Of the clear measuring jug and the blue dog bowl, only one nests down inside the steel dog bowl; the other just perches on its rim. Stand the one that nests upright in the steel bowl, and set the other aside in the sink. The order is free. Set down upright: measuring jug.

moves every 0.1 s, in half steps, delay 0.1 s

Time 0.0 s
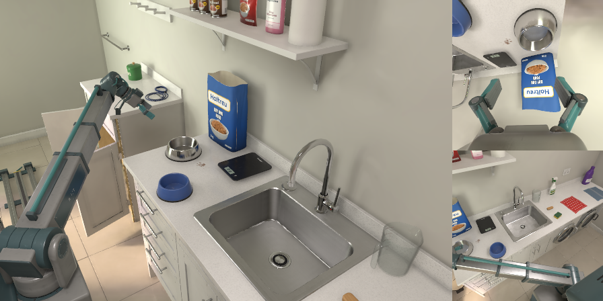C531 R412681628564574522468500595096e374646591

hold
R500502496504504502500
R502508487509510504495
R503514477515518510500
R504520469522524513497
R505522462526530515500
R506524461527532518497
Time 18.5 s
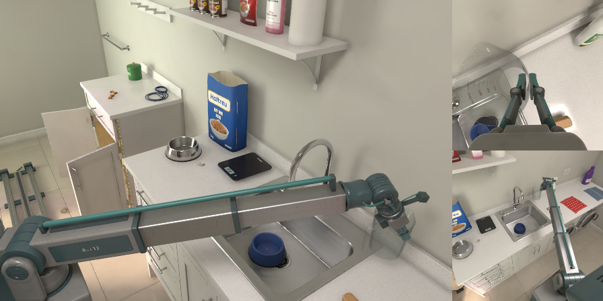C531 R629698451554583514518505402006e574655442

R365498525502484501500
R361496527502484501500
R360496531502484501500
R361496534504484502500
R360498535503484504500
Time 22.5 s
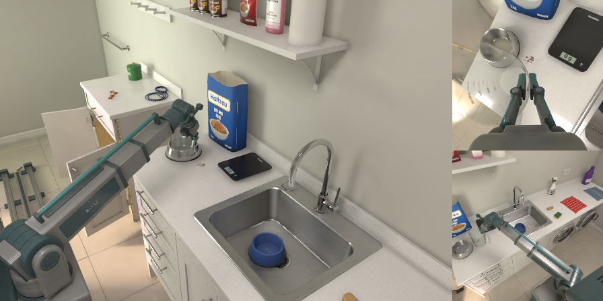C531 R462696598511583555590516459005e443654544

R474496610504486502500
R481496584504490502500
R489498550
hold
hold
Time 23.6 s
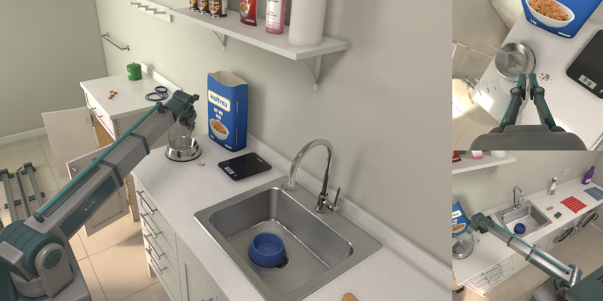C531 R457695623507583556593515466005e441654572

R492518610495500487500
R492532606495500487500
R496554576
R497570543498498495500
R499576515
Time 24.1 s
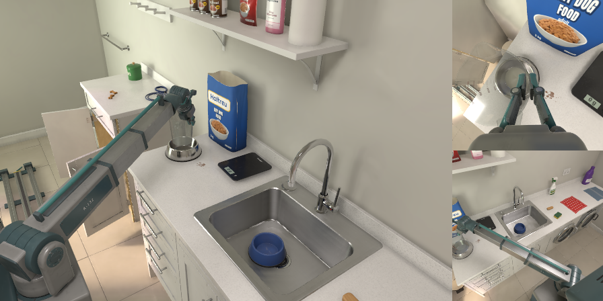C531 R456702643515584553594505466005e437660591

R498566504500500500500
R500552500
R500538500
hold
hold
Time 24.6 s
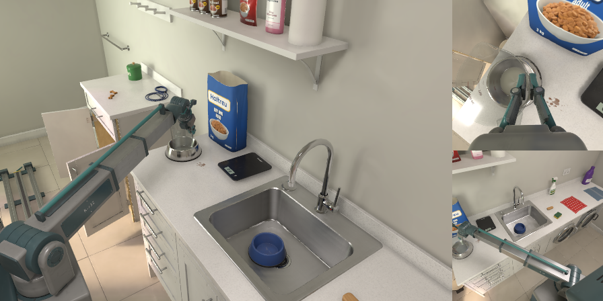C531 R456714644515584553594505466005e437670592

hold
R500504500500500500540
hold
hold
hold
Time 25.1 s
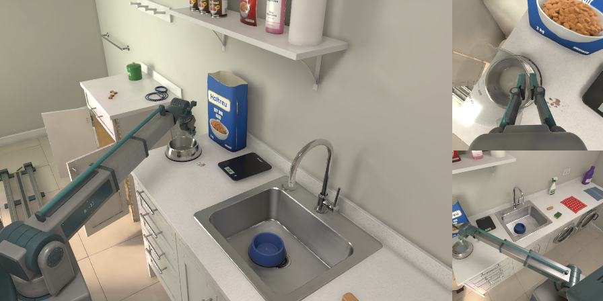C531 R456715644515584553594505466016e437670592

hold
hold
hold
hold
R498490495
R495472484
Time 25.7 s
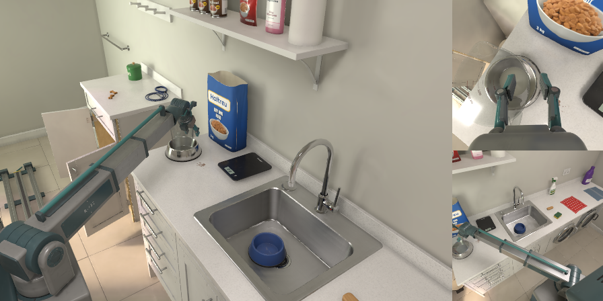C531 R456715644515584553594505466046e437670591

R489448468
R486426453500500500503
R481414439500500500517
R475412429
R470420420500500500539
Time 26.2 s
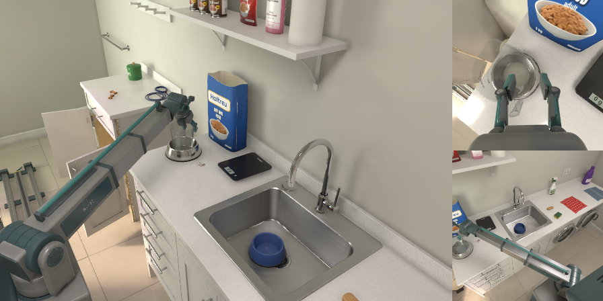C531 R453702636515584553594505466049e434657582

R465428418
R468440424500500500531
R473456437
R481472457
hold
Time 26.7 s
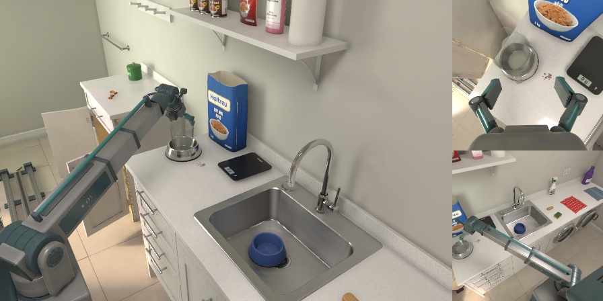C531 R447689620515584553594505466096e428648567

R496494494
hold
R500498500
hold
hold
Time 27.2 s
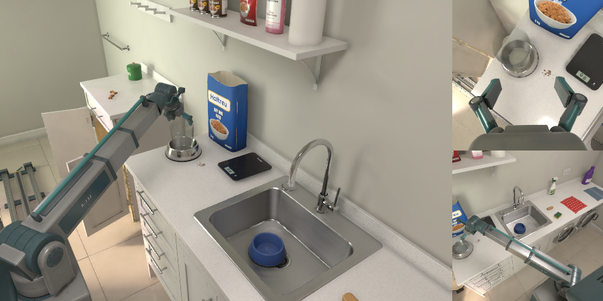C531 R446687618515584553594505466096e427647566

hold
hold
hold
hold
hold
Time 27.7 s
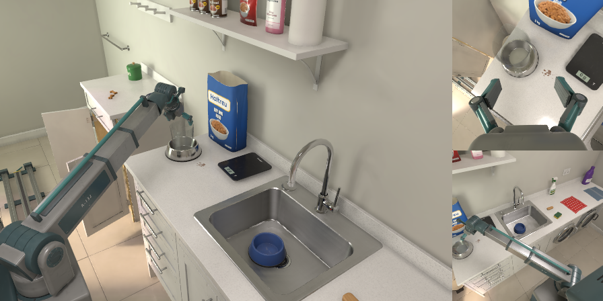C531 R446687618515584553594505466096e427647566

done
